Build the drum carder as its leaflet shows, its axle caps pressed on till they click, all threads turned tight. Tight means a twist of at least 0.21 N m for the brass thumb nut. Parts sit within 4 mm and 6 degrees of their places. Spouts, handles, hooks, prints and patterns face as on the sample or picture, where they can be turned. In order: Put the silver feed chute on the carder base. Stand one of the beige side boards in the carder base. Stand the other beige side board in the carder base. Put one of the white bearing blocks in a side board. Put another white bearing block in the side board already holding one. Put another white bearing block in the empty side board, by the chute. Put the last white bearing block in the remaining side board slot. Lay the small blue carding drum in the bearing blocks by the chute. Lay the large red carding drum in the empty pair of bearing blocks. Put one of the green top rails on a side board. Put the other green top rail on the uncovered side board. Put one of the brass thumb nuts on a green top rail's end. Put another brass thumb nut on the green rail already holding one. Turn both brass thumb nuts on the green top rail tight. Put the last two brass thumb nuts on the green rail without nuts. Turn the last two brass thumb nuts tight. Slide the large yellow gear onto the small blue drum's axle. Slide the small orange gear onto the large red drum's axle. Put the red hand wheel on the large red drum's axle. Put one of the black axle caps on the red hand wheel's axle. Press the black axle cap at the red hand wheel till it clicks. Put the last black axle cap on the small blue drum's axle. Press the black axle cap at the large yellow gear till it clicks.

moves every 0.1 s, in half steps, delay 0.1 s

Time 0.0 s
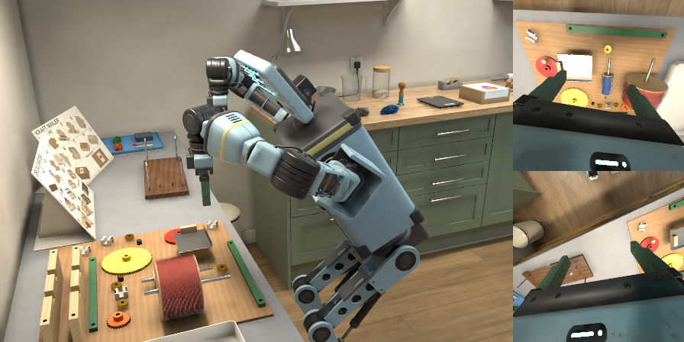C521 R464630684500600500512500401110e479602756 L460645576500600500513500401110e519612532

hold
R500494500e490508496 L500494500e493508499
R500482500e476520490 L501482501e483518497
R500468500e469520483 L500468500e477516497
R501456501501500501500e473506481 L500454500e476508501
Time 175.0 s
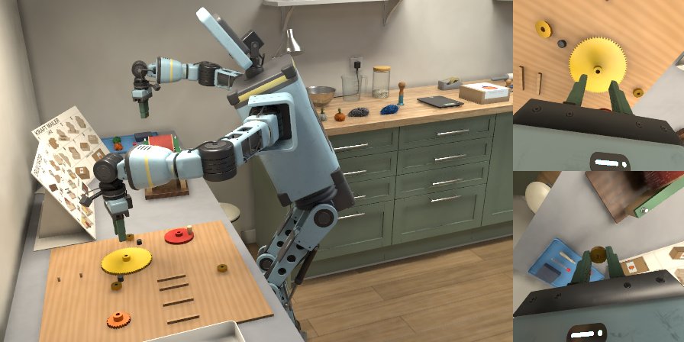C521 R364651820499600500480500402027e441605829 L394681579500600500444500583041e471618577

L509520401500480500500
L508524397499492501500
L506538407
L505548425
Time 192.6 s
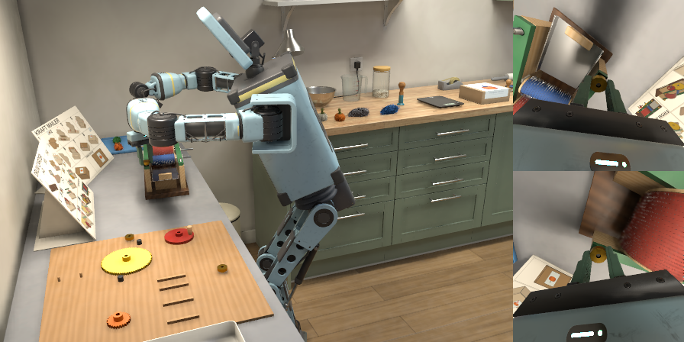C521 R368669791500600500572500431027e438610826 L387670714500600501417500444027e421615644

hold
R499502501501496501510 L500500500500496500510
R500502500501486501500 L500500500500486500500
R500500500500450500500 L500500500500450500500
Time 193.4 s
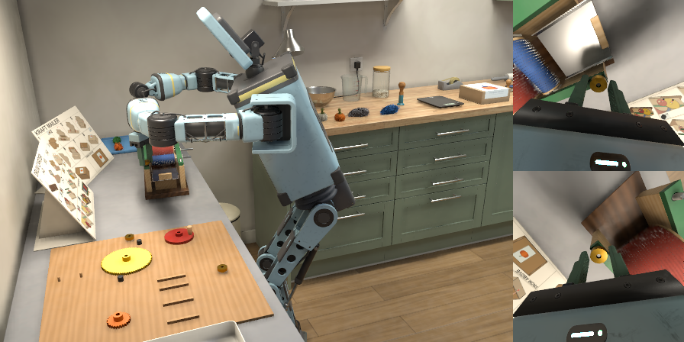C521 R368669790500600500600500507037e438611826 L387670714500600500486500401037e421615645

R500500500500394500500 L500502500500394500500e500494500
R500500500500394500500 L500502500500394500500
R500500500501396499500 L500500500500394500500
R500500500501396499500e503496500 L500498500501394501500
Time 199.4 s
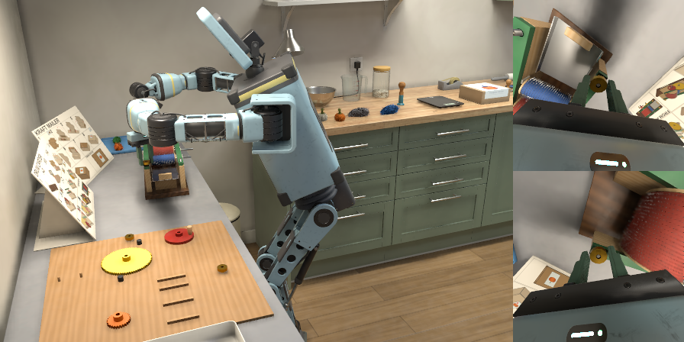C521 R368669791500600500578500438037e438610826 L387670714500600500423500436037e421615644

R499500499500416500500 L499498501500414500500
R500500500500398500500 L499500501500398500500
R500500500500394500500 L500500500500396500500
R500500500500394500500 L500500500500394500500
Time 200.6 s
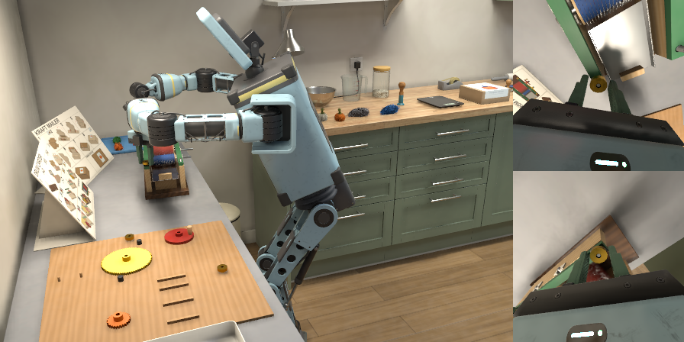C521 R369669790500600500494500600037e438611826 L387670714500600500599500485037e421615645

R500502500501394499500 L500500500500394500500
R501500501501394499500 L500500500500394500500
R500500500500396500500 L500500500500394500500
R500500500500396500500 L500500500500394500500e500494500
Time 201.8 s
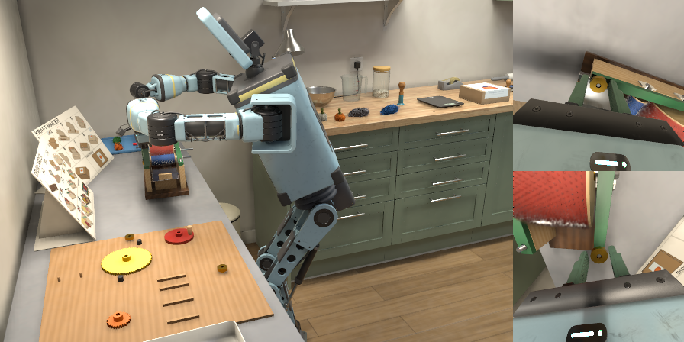C521 R369669791499600500425500434037e438613826 L387670714500600501450500586037e421614645

R500500500499394499500 L500500500500394500500
R499500501501394499500 L500500500500396500500
R499500499501402499481 L500500500500402500481
R500500500500442500500 L500500500500442500500
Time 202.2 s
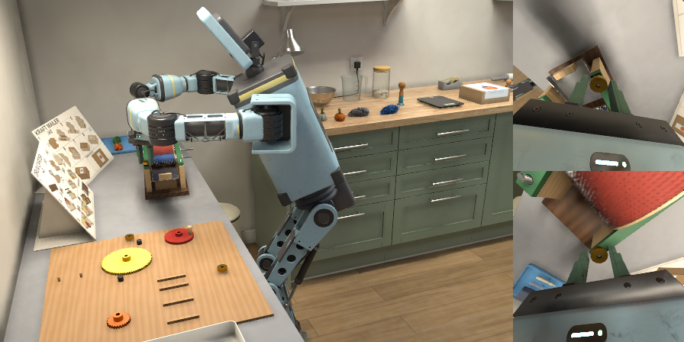C521 R368669791499600500492500400036e438614826 L387670714500600500404500528037e421614645

R500500500500490500500e500494500 L500500500500490500500
R501500501500544500500e500492500 L500500500500544500500
R501500501500586500500 L500500500500586500500
R501500501500604500500 L500500500500604500500
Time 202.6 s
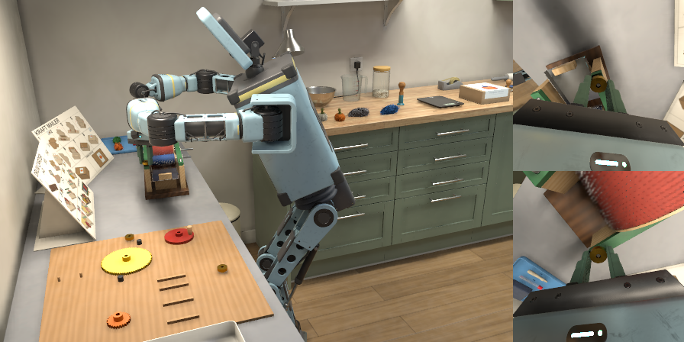C521 R368669791499600500460500408029e438613826 L387670714500600501419500558027e421614645

R501500501500606500500 L500500500500606500500
R501500501500606500500 L500500500500604500500
R501500501500608500500 L500500500499604499500
R501500501499608501500e499494501 L500500500499606499500
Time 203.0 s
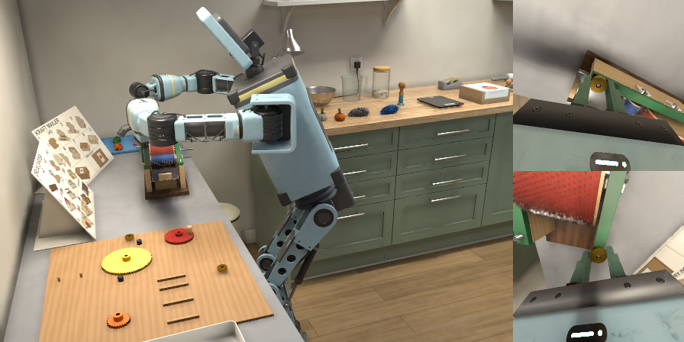C521 R368669791500600500411500454029e438613826 L387670714500600501473500596027e421615645

R501500501499606501500 L500500500500606500500e500494500
R503500500501606501500 L500500500499606501500
R503500500501608501500 L500500500499606501500
R503500500500608500500 L500500500500606500500
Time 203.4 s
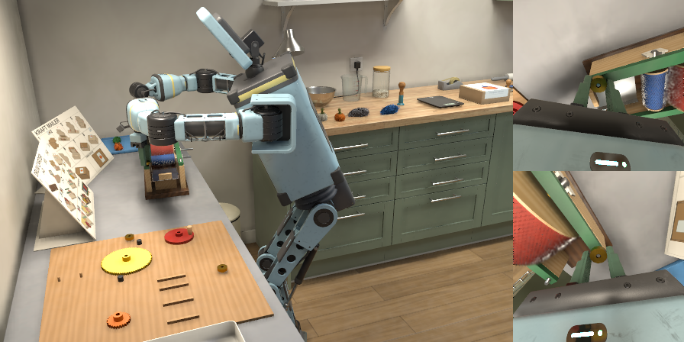C521 R368669791500600500405500530029e438612826 L387670714500600500549500587027e421614645

R503500500499606501500 L500500500500606500500
R501500499500606500500 L500500500499606501500
R501500499500606500500 L500500500499606501500
R501500499500606500500 L500500500500606500500
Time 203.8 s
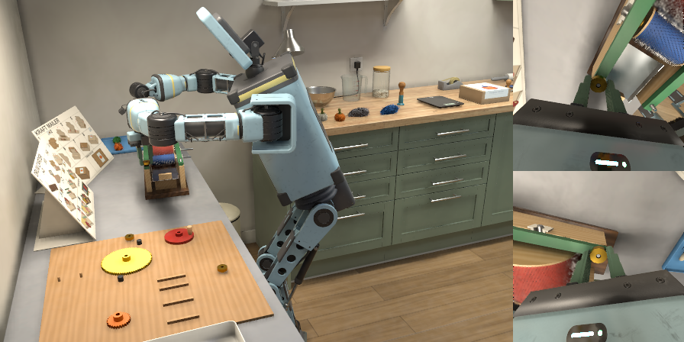C521 R368669791500600500462500592029e438612826 L387670714500600500598500518027e421615645

R501500499500606500500e500494500 L500500500500606500500
R501500499500606500500 L500500500499606501500
R501500499500606500500 L500500500499604501500
R500500500500606500500 L500500500499606499500
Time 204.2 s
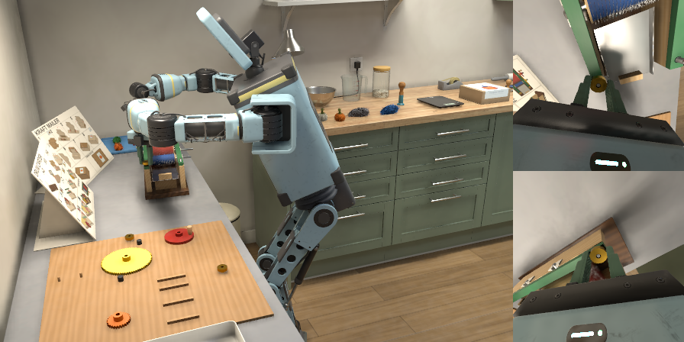C521 R368669791500600500529500596029e438612826 L387670714500600500588500452027e421615644

R500500500500606500500 L500500500499606499500
R500500500501606501500 L500500500500606500500
R500500500501606501500e500494500 L500500500500606500500
R500500500499606501500 L500500500499606499500e500492503
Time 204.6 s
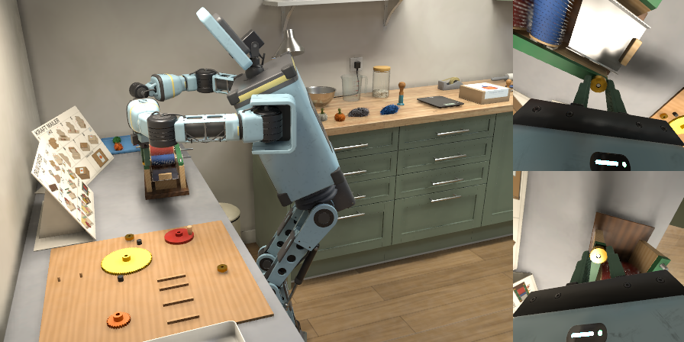C521 R368670791500600500588500547029e438611826 L387670714500600501528501404027e421616644

R500500500499606501500 L500500500497606500500
R500500500499604501500 L500500500499606501500
R500500500500604500500 L500500500500604500500
R500500500500606500500 L500500500499604499500
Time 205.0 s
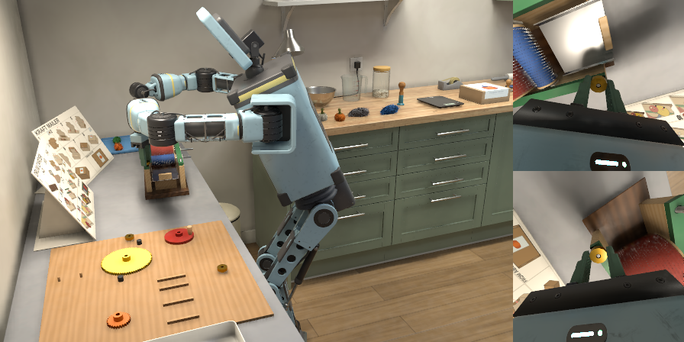C521 R368670791500600500596500472029e438611826 L387670714500600501453501412027e421615644

R500500500501600501500 L500500500500598500500
R500500500501562501500 L500500500500564500500
R500500500500522500500
R500500500500504500500
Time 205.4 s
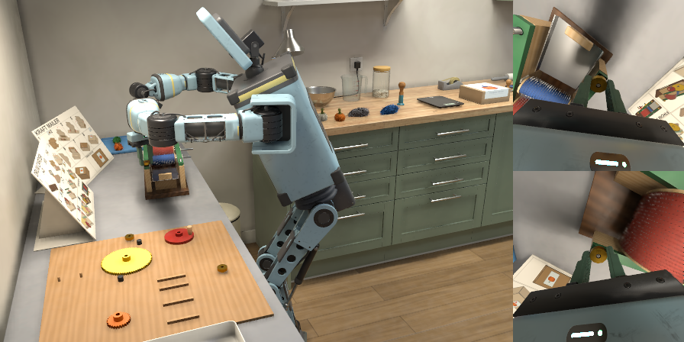C521 R368670791500600500573500432029e438611826 L387670714500600501418500443027e421615644

hold
R500500500500500500510 L500500500500500500510
R500500500500496500508 L500500500500496500500
R500500500500486500500 L500500500500486500500
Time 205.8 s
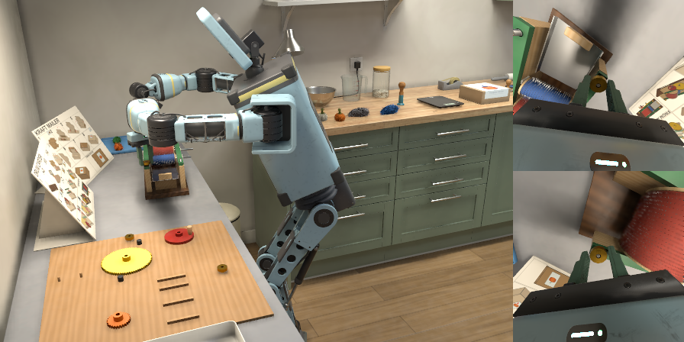C521 R368670791500600500573500432037e438611826 L387670714500600501418500442037e421615644

R500500500500452500500e500496500 L500500500500452500500
R500500500500416500500 L500500500500416500500
R500500500500398500500 L500500500500398500500
R500500500500394500500 L500500500500394500500
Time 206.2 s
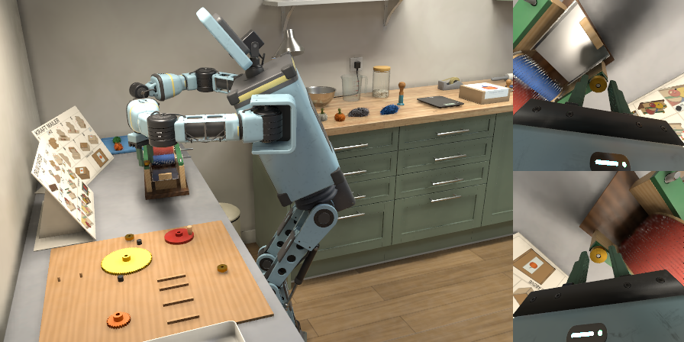C521 R368670790500600500598500478037e438611826 L387670714500600500458500409037e421615644

R500502500500394500500 L500500500500394500500
R500500500500394500500 L500500500500394500500
R500500500500394500500e500496500 L500500500500394500500e501494501
R500500500500394500500 L500500500500396500500
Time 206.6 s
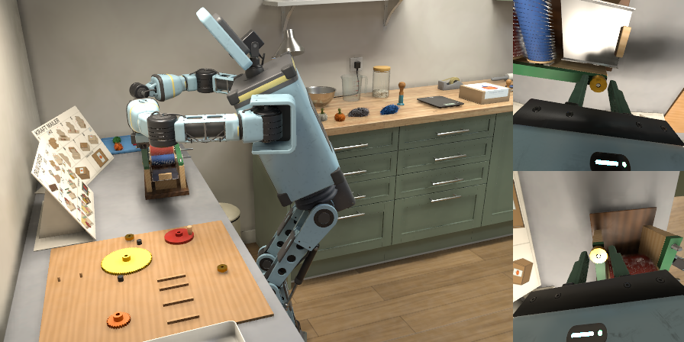C521 R368670791500600500585500553037e438611826 L387670714500600500535500406037e421615645

R500498500500394500500 L500500500501396501500
R500502500501396499500 L500504500500394500500
R500500500500396500500 L500500500500394500500
R501500499500394500500 L500500500500394500500
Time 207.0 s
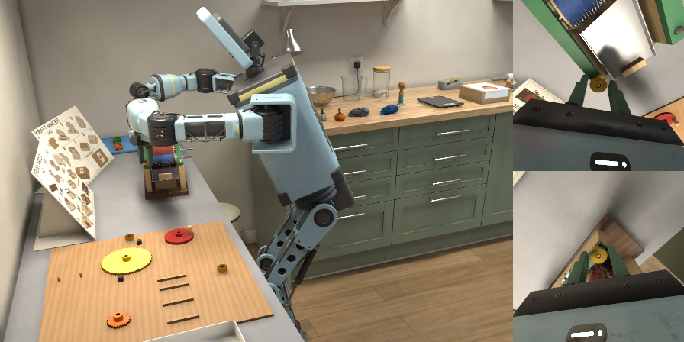C521 R368670790500600500514500599037e438612826 L387670714500600500594500466037e421615645

R501500501500394500500 L500500500500394500500
R500500500500394500500 L500500500500394500500
R500500500500394500500 L500500500500396500500
R500500500500394500500e500496500 L500500500500396503500
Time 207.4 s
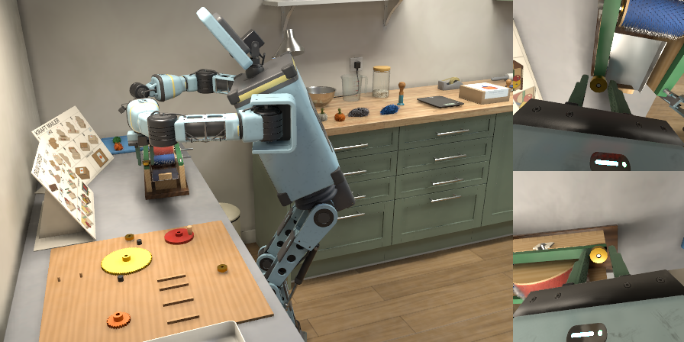C521 R369670790500600500440500580037e438613826 L387670714500600500591500542037e421615645

R501500501501396499500 L500500500500394503500
R500498500500396500500 L500500500500394500500e500492500
R500500500500394500500 L500500500500394500500
R499500501500394500500 L500498500500394500500
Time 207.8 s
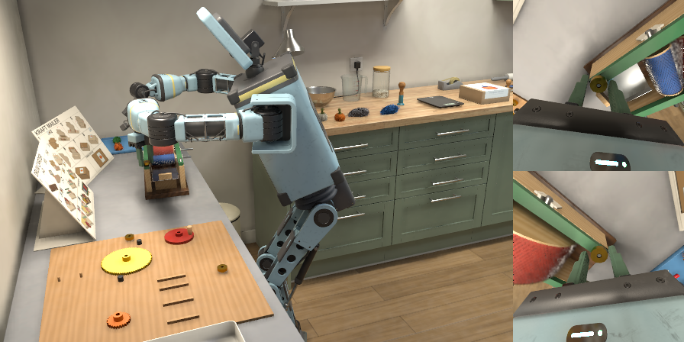C521 R369670791499600500403499524037e438613826 L387670714500600500543500590037e421614645

R500500500500394500500 L500498500500396500500
R500500500501394499500 L500500500500396500500
R500500500501394499500 L500500500501394501500
R500500500500394500500e501496501 L500500500501402501481
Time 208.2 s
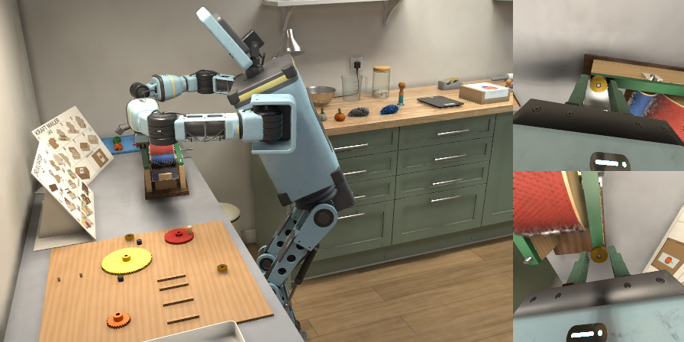C521 R369670791500600500414500448037e438613826 L387670714500600500468500595037e421614645

R500500500500394500500 L500500500500442500500
R499500501500396500500 L500500500499490499500
R500502500501396499500 L500502500499546499500
R500500500501402499481 L500502500500588500500
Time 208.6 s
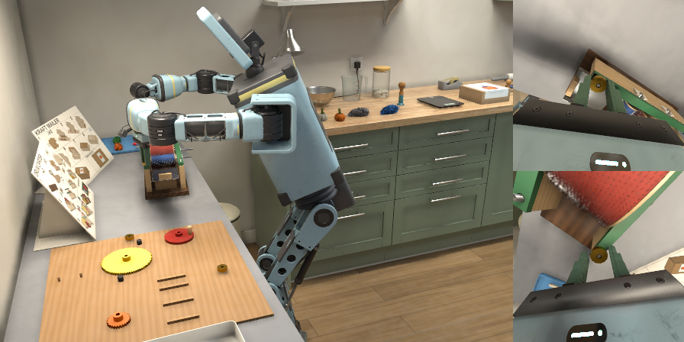C521 R369670791499600500475500403037e438613826 L387670714500600500457500590027e421614645

R499500499500440500500 L500502500500606500500
R499500501500490500500 L500502500499608499500
R500500503500546500500 L500502500499608499500
R500500503500588500500 L500502500500608500500
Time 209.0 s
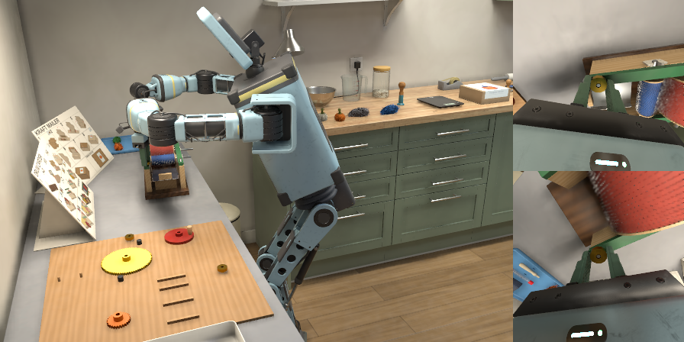C521 R369670791499600500487500401029e438613826 L387670714500600500534500594027e421615645

R500500503500606500500e500494500 L500502500500608500500
R501500501500610500500 L500502500499608501500
R501500501499610501500 L500502500499608501500
R501500501499610501500 L500502500499610499500
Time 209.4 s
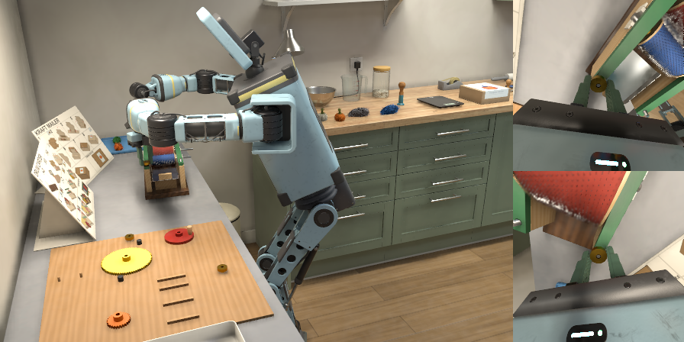C521 R368670790499600500415500447029e438613826 L387670714500600500595500532027e421615645

R501500501500610500500 L500502500499610499500
R501500501500610500500 L500502500500608500500
R501500501500610500500e500492500 L499502499500608500500
R501500501500612500500 L500502500500608500500e500494500
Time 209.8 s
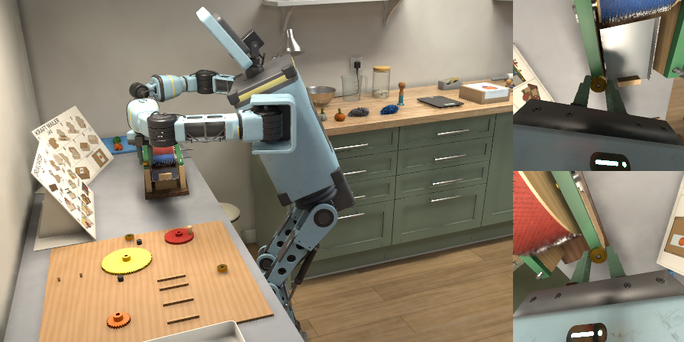C521 R368670790500600500401500514029e438613826 L387670714500600500593500463027e421615645

R501500501500612500500 L500500500500608500500
R501500501500610500500 L500500500500608500500
R503500500501610501500 L500500500500608500500
R503500500501610501500 L500500500500610500500
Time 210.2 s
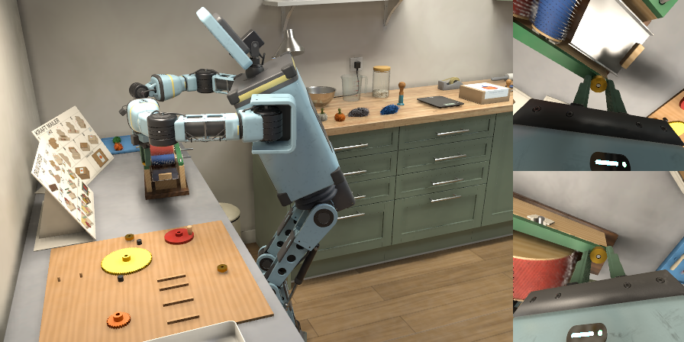C521 R368670790500600500442500581029e438612826 L387670714500600501539501408027e421615644

R503500500500610500500 L500502500500610500500
R503500500500610500500 L500502500500604500500
R501500499500610500500 L500500500497568500500
R501500499500610500500e499496499 L500500500499528501500
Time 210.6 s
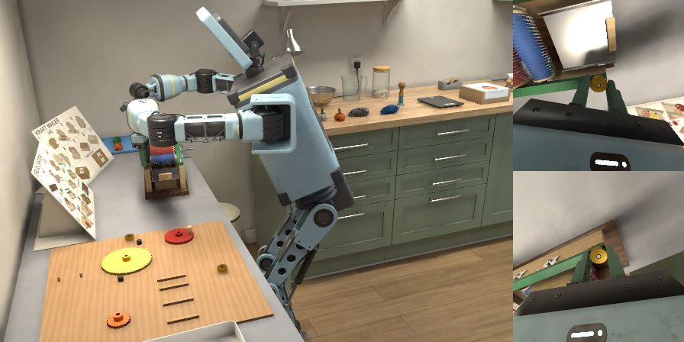C521 R368670791500600500518500598029e438612826 L387670714500600500474500403030e421615645

R501500499500608500500 L500500500500506500500
R501500499499608501500
R500500500499608501500
R500500500500602500500
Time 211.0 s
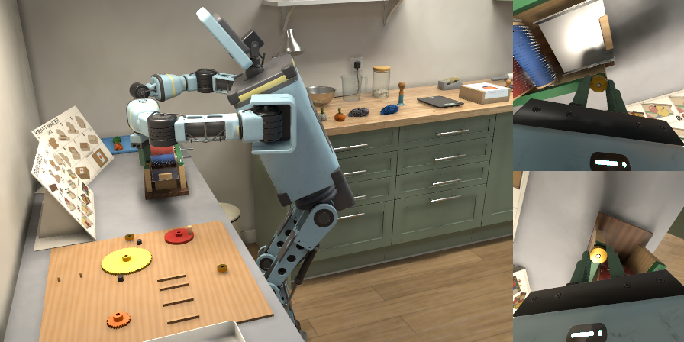C521 R368670790499600500588501548027e438612826 L387670714500600500471500404029e421615645

R500500500500564500500e499492499
R500500500500526500500
hold
hold
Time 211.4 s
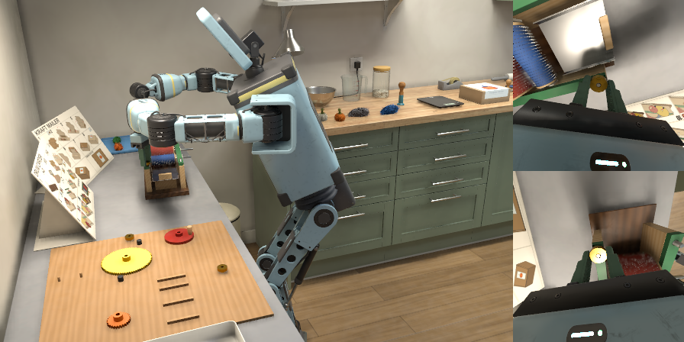C521 R368670790499600500595501531027e438611826 L387670714500600500471500404029e421615645

R499500501500538500500 L501500499500536500500
R499500501500566500500 L501500499500564500500
R500500500500552500500 L500500500500550500500
hold
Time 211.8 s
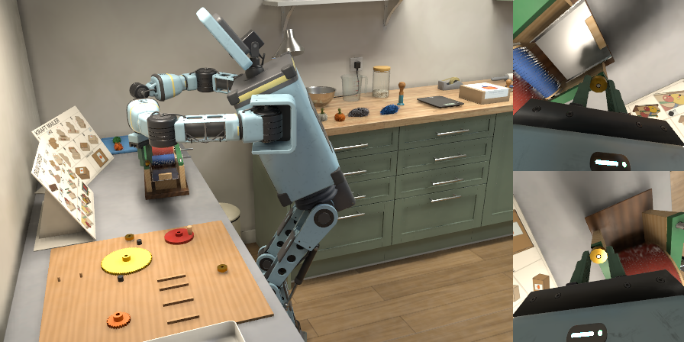C521 R368670791500600500600501501029e438611826 L387670714500600501444500417028e421616644

hold
hold
L500500500500534500500
L500500500500564500500
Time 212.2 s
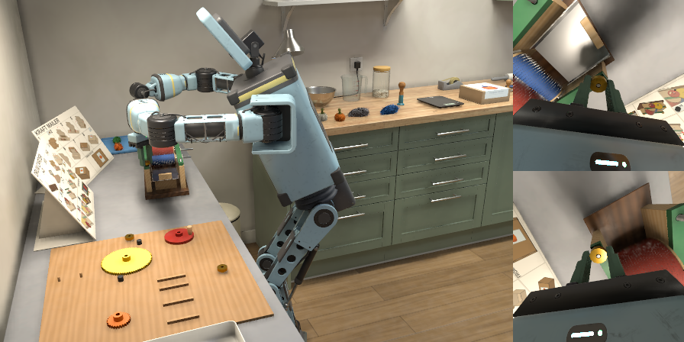C521 R368670791500600500600500500029e438611826 L387670714500600501431500428029e421616644

L500500500500552500500
hold
hold
hold
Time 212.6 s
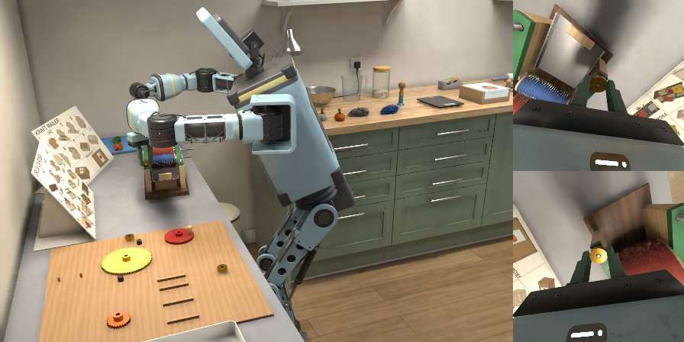C521 R368670791500600500600500500029e438611826 L387670714500600501421500439029e421616644

R500500500500502500512 L500500500500502500512
hold
hold
hold
R499490499 L501490499
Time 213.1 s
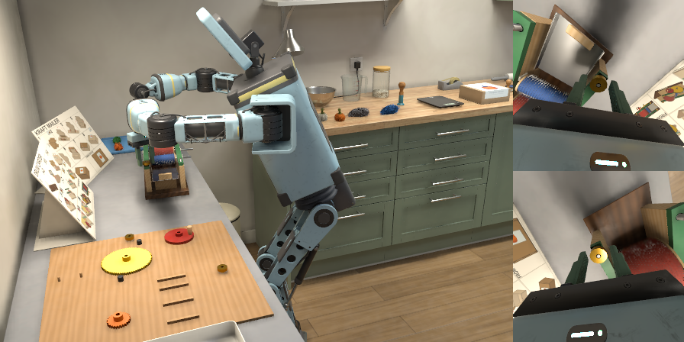C521 R368670791500600500600500499041e438611826 L387670714500600501421500439041e421616644

R499470499500498500500 L500472497
R493454482500490500500 L506460483500492500500
R480450455500480500500 L517462461500482500500e507472459
R468466428500472500500 L527482437500474500500
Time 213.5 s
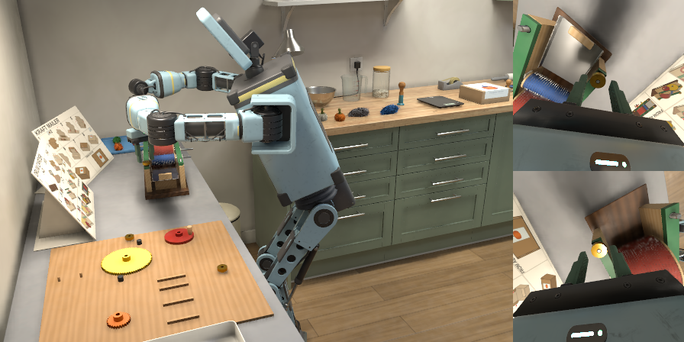C521 R367663788499600500600501504041e436607822 L388664712500600501423500436041e421612640

R460494411500470500500 L533510417500470500500
R457530408500468500500 L536534411499468499500
R458552415500468500500 L536540411499468499500
R468572433500468500500 L537542413500468500500
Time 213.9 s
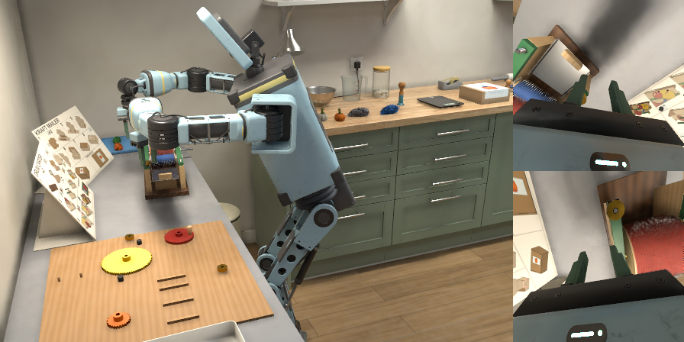C521 R359664769500600499596500527041e427610803 L395667695500600500439500421041e427614621

R479590456500470500500 L537544413501468499500
R487590476499474501500 L537544415501468499500
R494574491500478503500 L536544414499470499500
R499548499501486501500 L537542415499470499500
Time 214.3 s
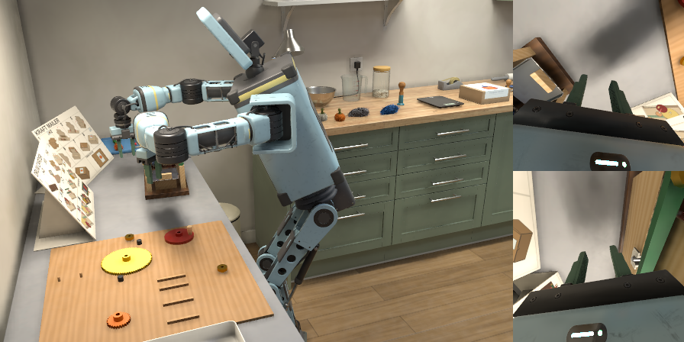C521 R355683761500600499588500548041e425620794 L404678674500600501462501408041e437619603

R500522500500494500500 L537542415500470500500
L532538424500474500500e557508441
L524530439500478500500
L514520463500486500500
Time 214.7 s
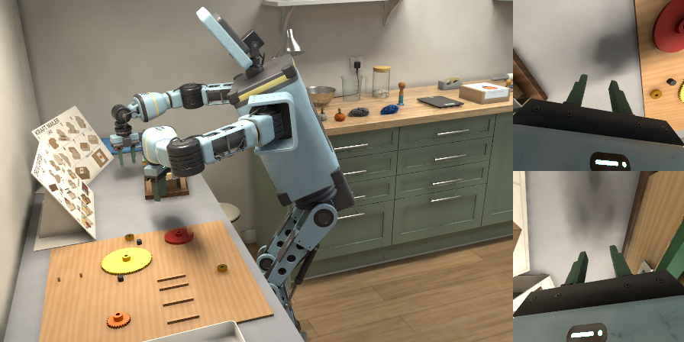C521 R355686761500600499586501550041e425621793 L411685658500600501481501402041e449621591

L507510484
hold
hold
hold
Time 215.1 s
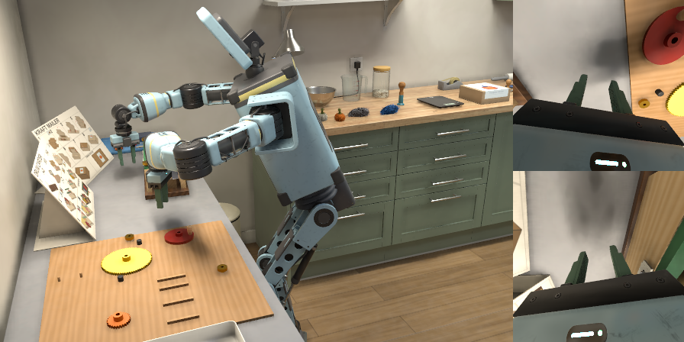C521 R355686761500600499587500550041e425621793 L412687656500600501483501401041e451622589

hold
B500503506
B499509516
B499516528
B498522538
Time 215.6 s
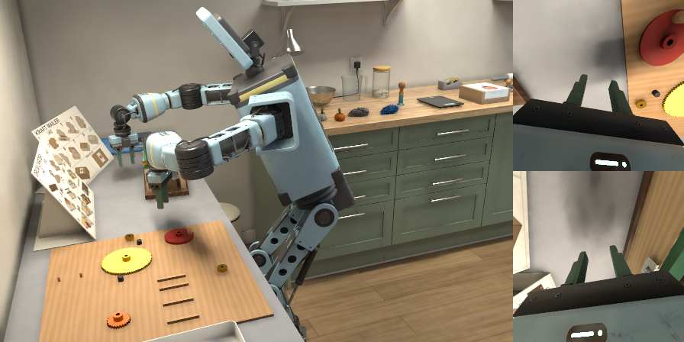C521 R354686754500600499585501553041e422621786 L414687651500600500486500401041e456622583

B497526547
R501500499 L501500499 B496530554
B496533560
B496535563
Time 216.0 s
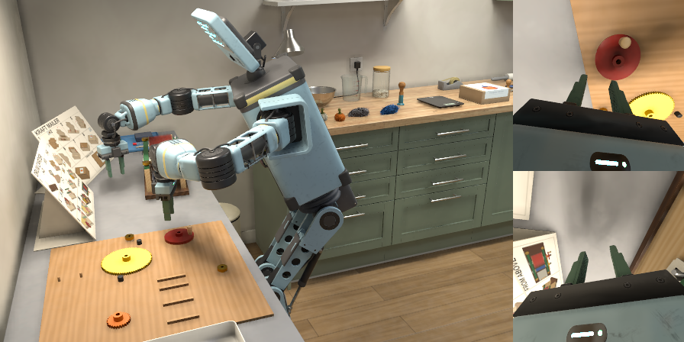C521 R351686718500600499576500564041e414621757 L426687624500600501501501400041e480622562

B496535564
B496534563
B496533560
B496530555
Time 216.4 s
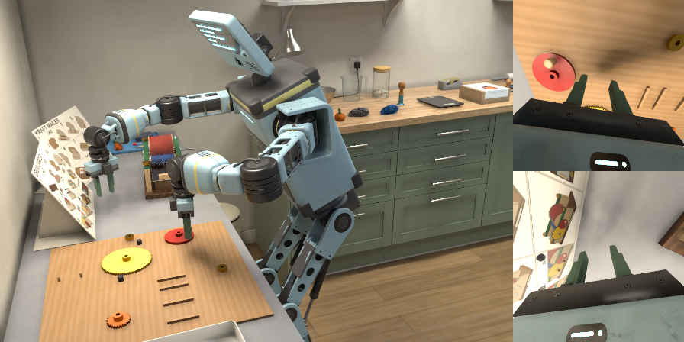C521 R356686670500600500563500578041e410621721 L447687593500600501520501402041e511622543

B497526547
B498521538
B499515528
B499509517
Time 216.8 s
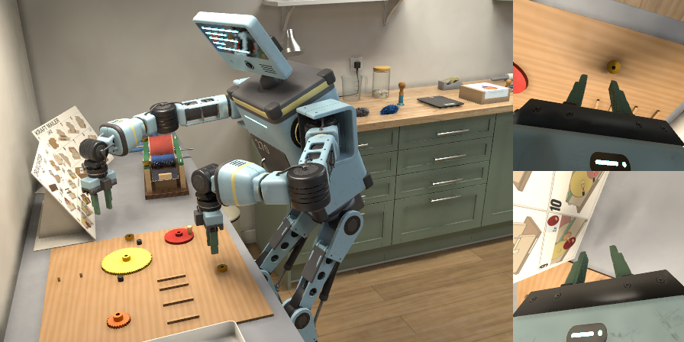C521 R366686636500600500551500586041e411621699 L467687572499600501533501406041e533622534

hold
hold
hold
hold
